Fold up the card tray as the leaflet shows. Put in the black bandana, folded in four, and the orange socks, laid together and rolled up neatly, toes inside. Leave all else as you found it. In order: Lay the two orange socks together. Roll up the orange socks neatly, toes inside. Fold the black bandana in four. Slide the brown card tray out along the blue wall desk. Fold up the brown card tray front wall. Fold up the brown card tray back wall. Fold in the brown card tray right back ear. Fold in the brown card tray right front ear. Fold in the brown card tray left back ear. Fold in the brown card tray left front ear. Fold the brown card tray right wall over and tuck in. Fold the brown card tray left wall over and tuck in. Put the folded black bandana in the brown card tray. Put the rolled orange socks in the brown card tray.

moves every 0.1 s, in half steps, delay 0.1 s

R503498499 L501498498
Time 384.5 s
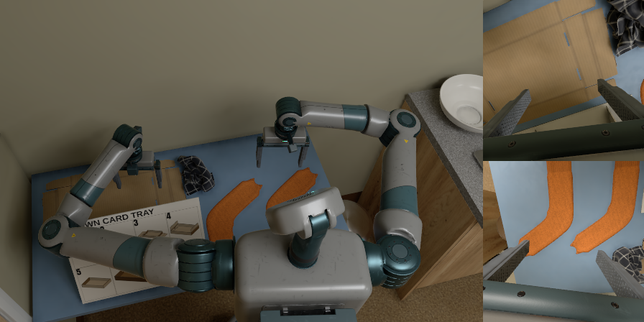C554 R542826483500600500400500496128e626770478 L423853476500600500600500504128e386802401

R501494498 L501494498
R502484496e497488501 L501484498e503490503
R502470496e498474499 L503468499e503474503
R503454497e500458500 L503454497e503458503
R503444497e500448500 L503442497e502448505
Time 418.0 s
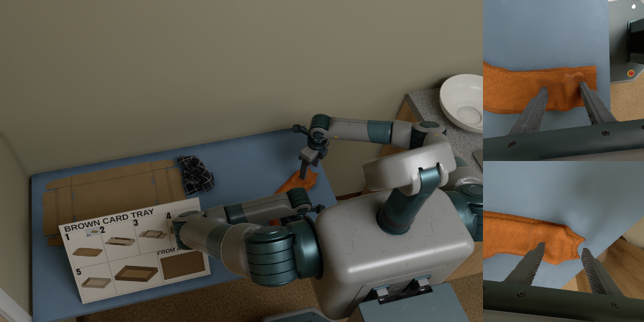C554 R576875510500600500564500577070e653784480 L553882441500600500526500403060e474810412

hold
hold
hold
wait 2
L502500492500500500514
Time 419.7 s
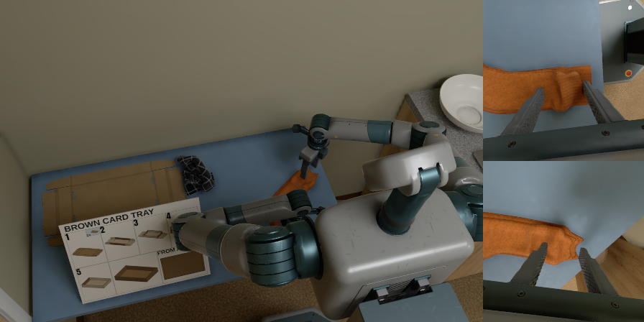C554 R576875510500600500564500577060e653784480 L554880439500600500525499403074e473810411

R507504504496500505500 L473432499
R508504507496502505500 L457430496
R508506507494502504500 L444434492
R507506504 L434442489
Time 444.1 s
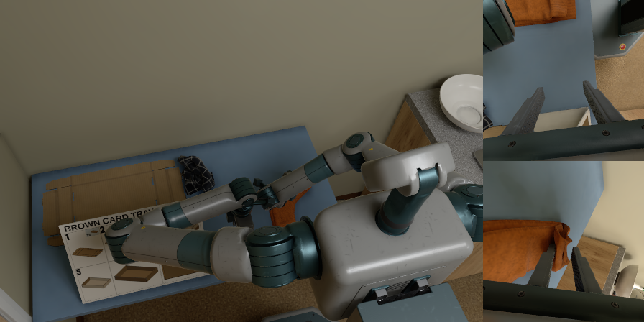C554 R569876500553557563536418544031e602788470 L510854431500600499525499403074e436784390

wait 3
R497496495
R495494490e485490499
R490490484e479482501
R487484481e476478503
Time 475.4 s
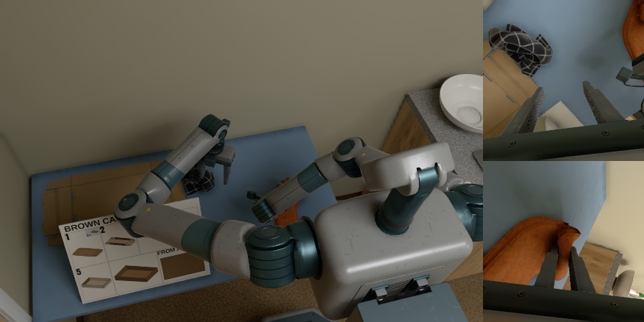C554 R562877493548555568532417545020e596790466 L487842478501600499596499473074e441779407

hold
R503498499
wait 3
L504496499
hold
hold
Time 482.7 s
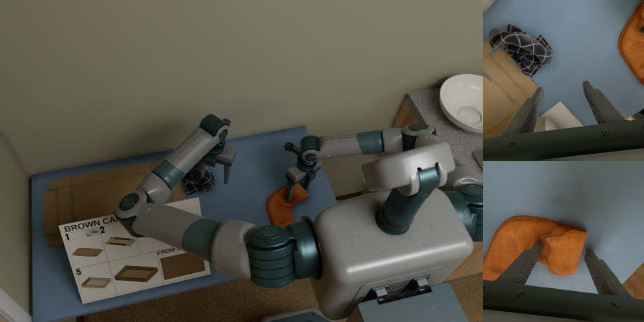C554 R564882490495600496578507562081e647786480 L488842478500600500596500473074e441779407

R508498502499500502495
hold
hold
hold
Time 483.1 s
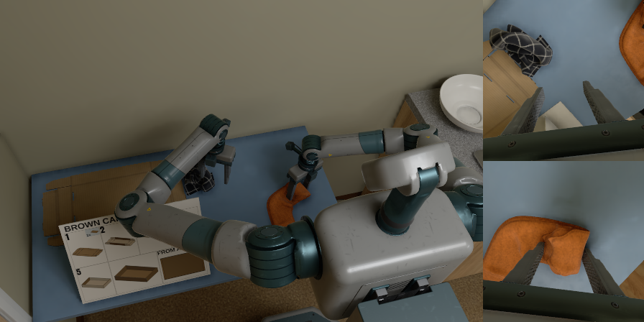C554 R565882490494600495578508562073e648786480 L488842478500600500596500473074e441779407

hold
hold
R506498502499500502494
R508498502
R508498502
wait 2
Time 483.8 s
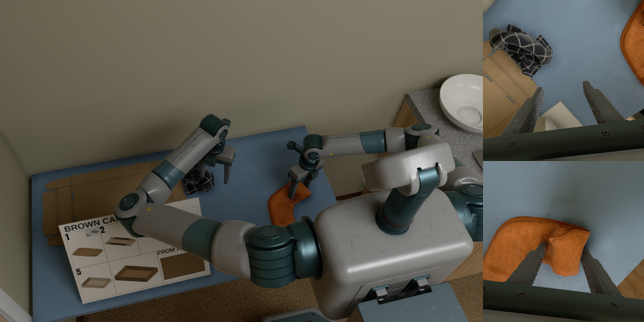C554 R565882491493600495578508562067e649786480 L488842478500600500596500473074e441779407

hold
R503498499500500500497
hold
hold
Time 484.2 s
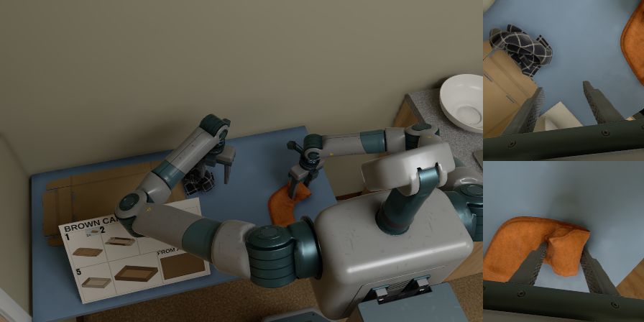C554 R566882491493600495578508562064e649786480 L488842478500600500596500473074e441779407

hold
hold
R504498501499500502494
R507498504
hold
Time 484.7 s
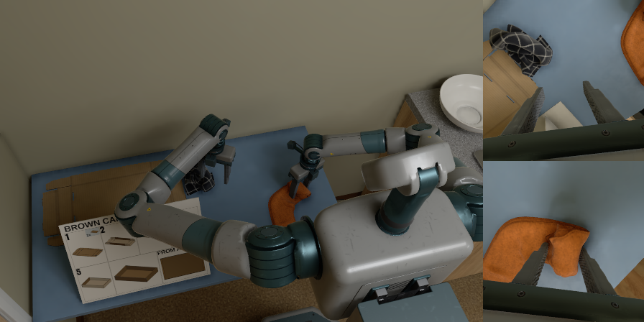C554 R566882491493600495578509562058e649786480 L488842478500600500596500473074e441779407

R506498502499500502500
hold
hold
R501500496500500500497
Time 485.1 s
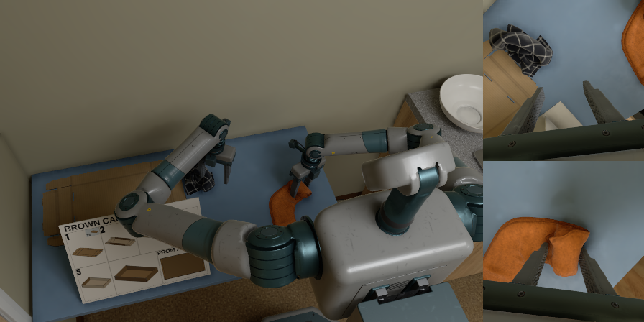C554 R566882492492600494578510562058e651786480 L488842478500600500596500473074e441779407

hold
hold
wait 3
R501496498496500505500
R503494499492500510500
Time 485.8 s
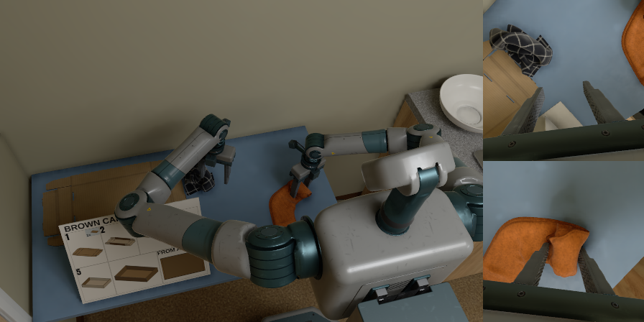C554 R566882492492600494578510562055e651786480 L488842478500600500596500473074e441779407

R504492499486500518500
R506490500481500525500
R506486502477500530500
R506484502475500530500
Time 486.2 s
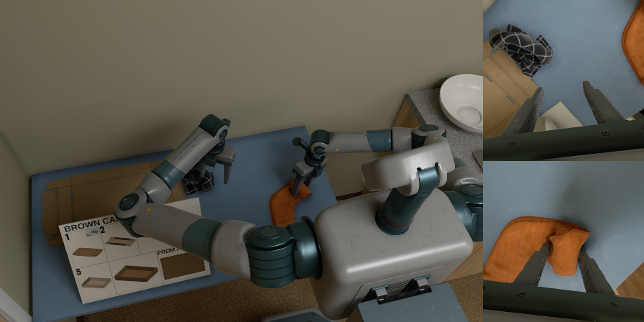C554 R567881492481597485576524560055e658787478 L488842478500600500596500473074e441779407

R506484502475500530500
R506484502477500530500
R504486501483500526500
R504486501487500521500
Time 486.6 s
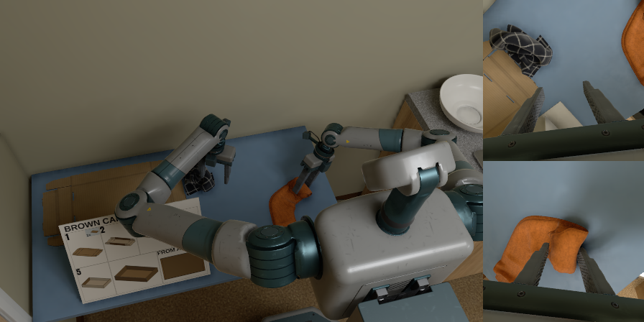C554 R567879492465589472570545555055e664789475 L488842478500600500596500473074e441779407

hold
hold
hold
hold
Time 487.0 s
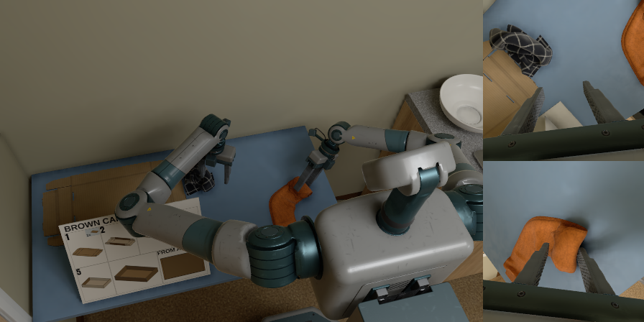C554 R568877492459585468566552553055e665790474 L488842478500600500596500473074e441779407

R508504502500500500494
R513508506
R513506506500500500494
hold
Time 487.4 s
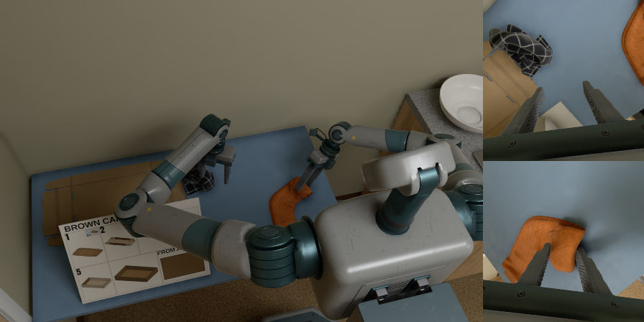C554 R569878493459585467566553553042e665791474 L488842478500600500596500473074e441779407

R503500499500500500494
hold
hold
hold
hold
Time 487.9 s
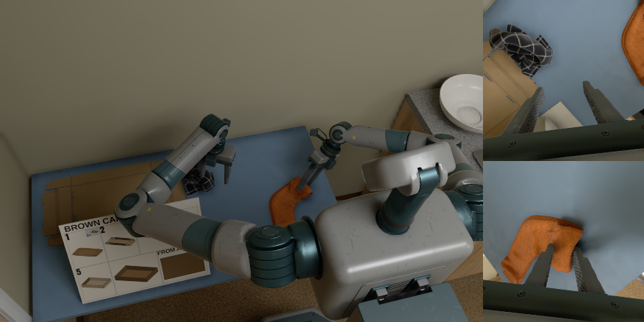C554 R569879493459585467566553553036e665791474 L488842478500600500596500473074e441779407

hold
hold
R500496500
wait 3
R501500498504500495500
R501502498508500490500
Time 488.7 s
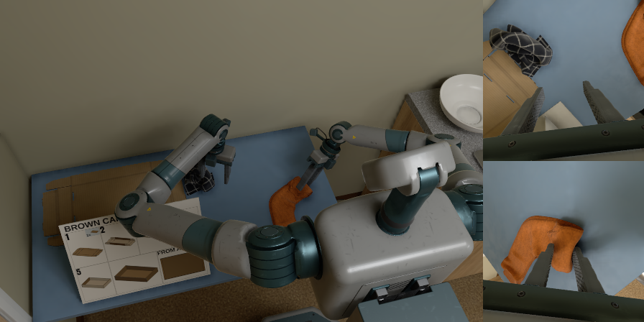C554 R569879494459585467567552553036e665791474 L488842478500600500596500473074e441779407

R499504496514500482500
R499508496518500477500
R499508497522500471500
R499508497522500471500
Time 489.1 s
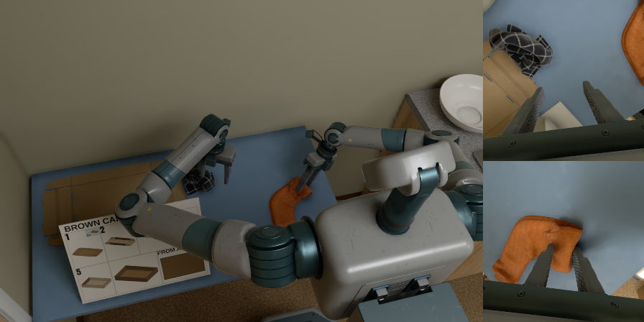C554 R569880493468592475572540557036e663789476 L488842478500600500596500473074e441779407

R501506498521500475500e462480521
R501504498514500482500
hold
R503500499504500495500
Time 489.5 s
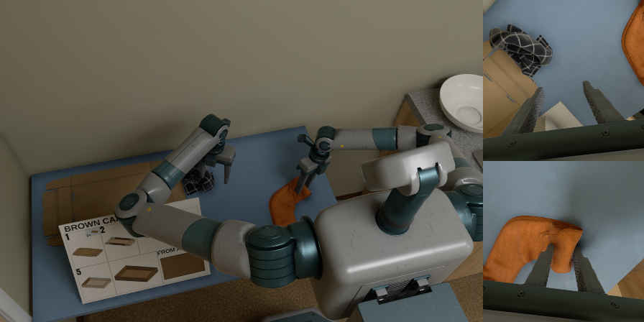C554 R569881493482597485576524560036e658785479 L488842478500600500596500473074e441779407

hold
hold
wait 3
R501500498
R501502498
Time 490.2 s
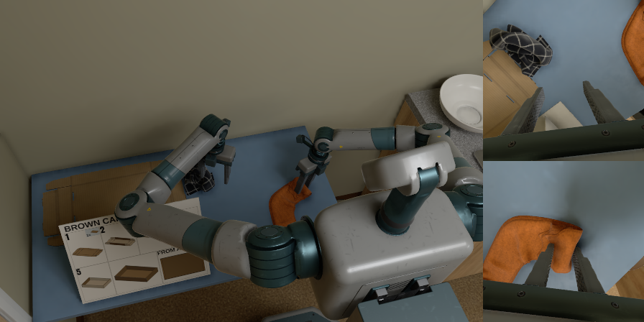C554 R569881493483598486576522561036e657785479 L488842478500600500596500473074e441779407

R501504496
hold
hold
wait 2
R501502498500500500493
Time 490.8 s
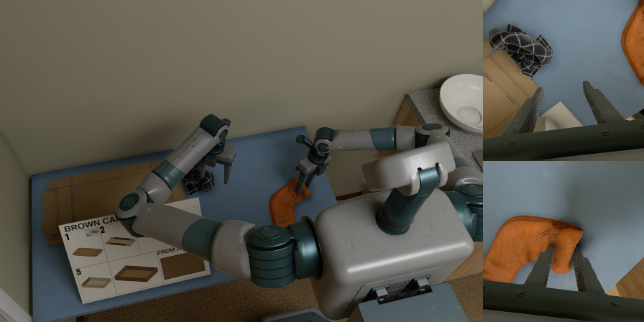C554 R569882493483598487576522561036e656785479 L488842478500600500596500473074e441779407

hold
R501500496500500500493
hold
R503500499500500500497
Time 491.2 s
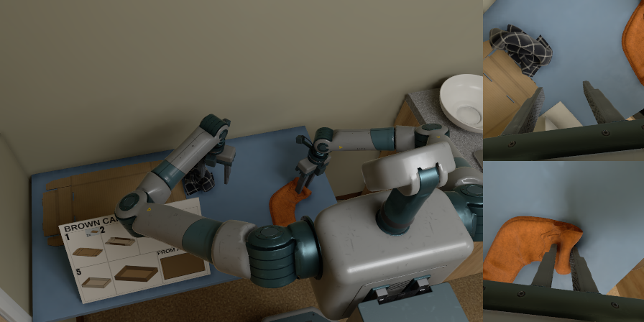C554 R568882493483598487576522561025e656785479 L488842478500600500596500473074e441779407

hold
hold
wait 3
R503500499500500500493
hold
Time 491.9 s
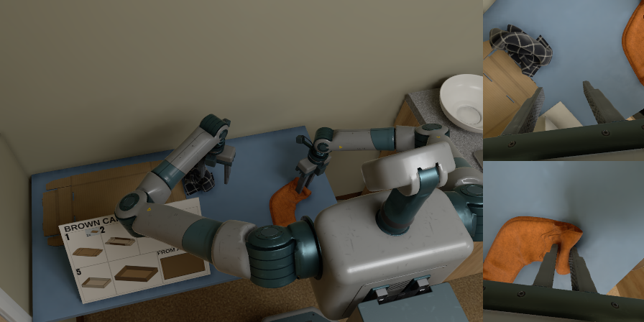C554 R568882493483598486576522561022e656785479 L488842478500600500596500473074e441779407

R503500499500500500494
hold
R503502499500500500496
hold
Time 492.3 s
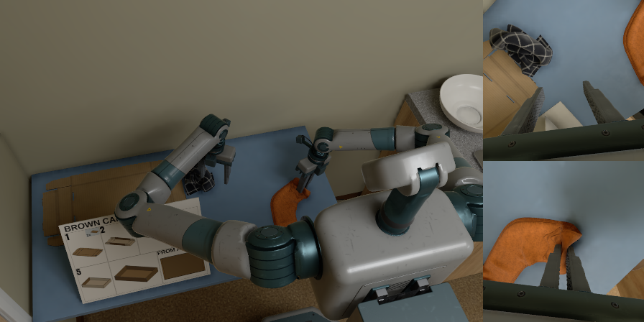C554 R568882493483597486576522561009e656785479 L488842478500600500596500473074e441779407

hold
hold
R503502499503500499497
R503502499503500499504
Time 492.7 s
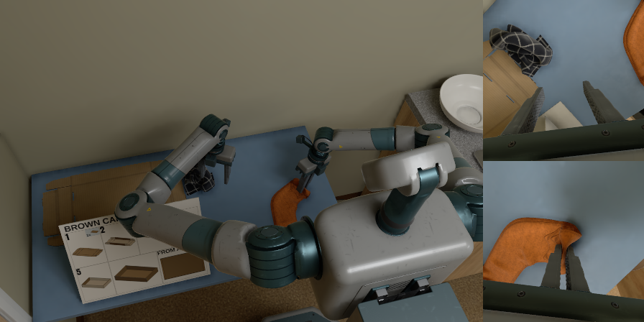C554 R568882493482597486576523561009e656785479 L488842478500600500596500473074e441779407

hold
R503502499500500500500
hold
hold
hold
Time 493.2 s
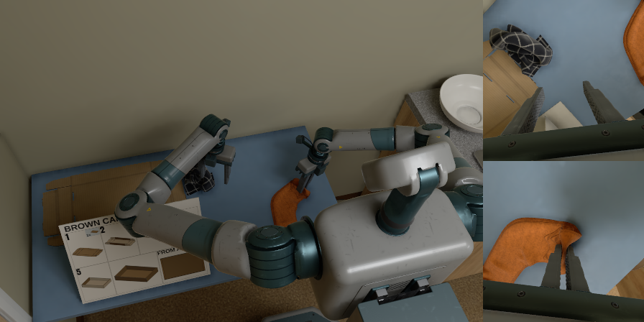C554 R568882493483598486576522561009e656785479 L488842478500600500596500473074e441779407

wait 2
R503494499504500495500
R503490499508500490500
R501482498514498482500
R499478496518496477500
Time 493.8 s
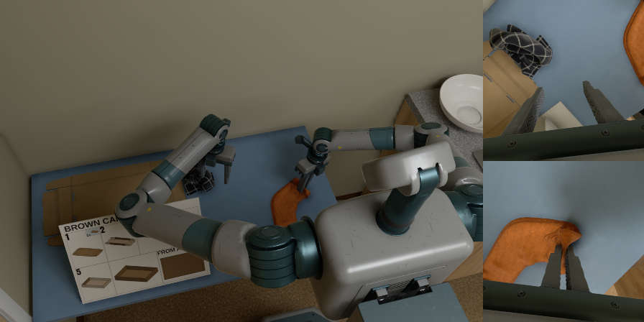C554 R568881493486598489577518561009e656785480 L488842478500600500596500473074e441779407

R497474495524496472500
R496474494525494470500
R496476494527492469500
R492480491528490467500
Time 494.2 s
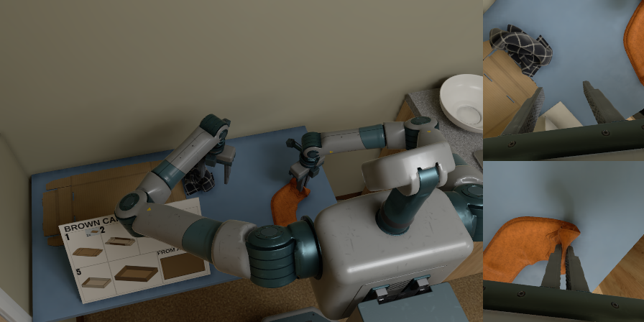C554 R568877492502600502576497565009e648781482 L488842478500600500596500473074e441779407

R490482491530490468500
R489482490529490470500
R489484490529490469500
R487488487529488469500
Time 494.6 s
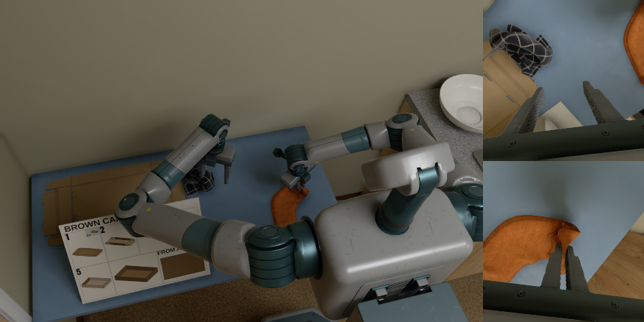C554 R566874491520596520570472566008e634780483 L488842478500600500596500473074e441779407

R486492485528486471500
R484496484528482473500
R485500482529480476500
R483506482529480476500
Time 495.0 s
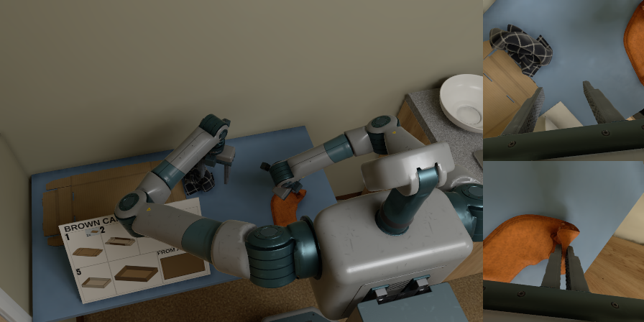C554 R563873489532587538557450565008e619780481 L488842478500600500596500473074e441779407

R481508481531480476500
R481510481528478478500
R481512481527480482500
R484516484521482486500
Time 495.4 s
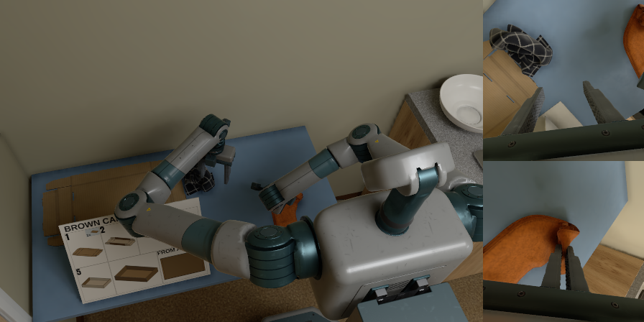C554 R559875486538574556541432561008e605784475 L488842478500600500596500473074e441779407

R485514487518484489500
R490512491513488492500
R494508492
hold
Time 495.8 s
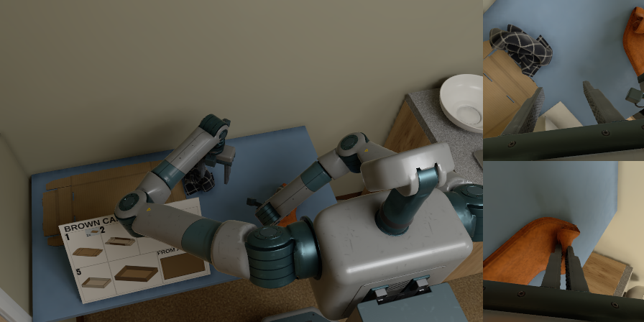C554 R557877484537565567531424557008e598787469 L488842478500600500596500473074e441779407

hold
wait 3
R504498499
R504500499
hold
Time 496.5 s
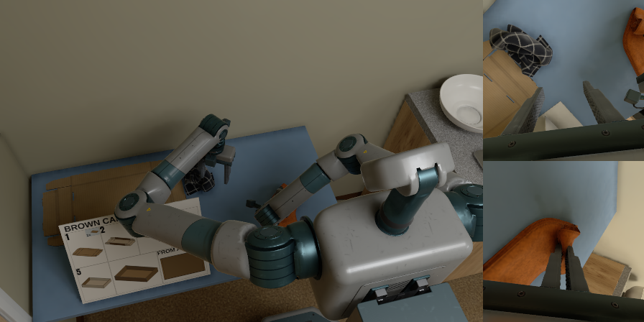C554 R557878484537564567531423556008e597788468 L488842478500600500596500473074e441779407

hold
hold
R506494502500498500512
R507488504
hold
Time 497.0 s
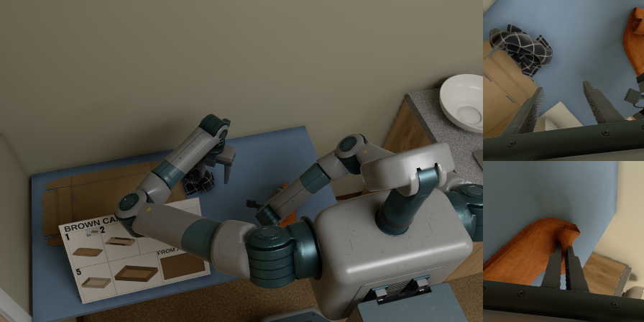C554 R557878484536564567531423557020e597788469 L488842478500600500596500473074e441779407

hold
hold
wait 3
R505490504500500500520
R508484509
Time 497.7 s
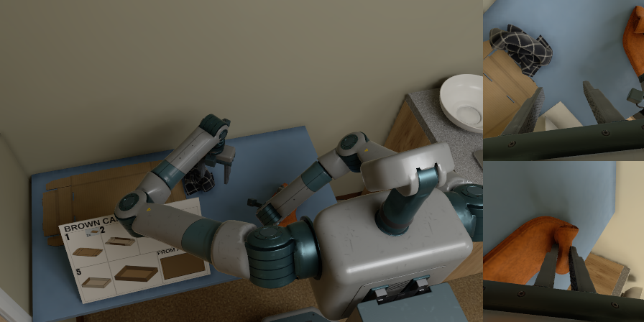C554 R557877484536564567530423557020e598787469 L488842478500600500596500473074e441779407

R508484509
hold
hold
hold
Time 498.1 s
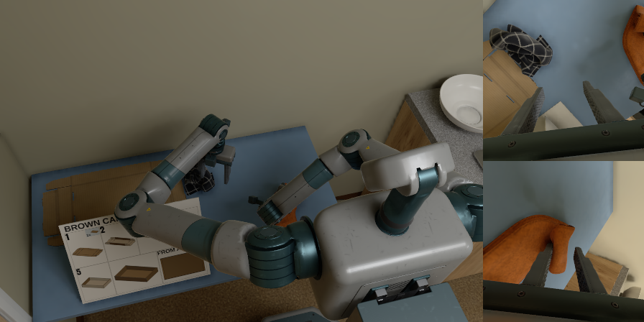C554 R558875486536564567530423557040e599786471 L488842478500600500596500473074e441779407

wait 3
R499498491
R493496483
R489494475497500501500
R487490475495500503500
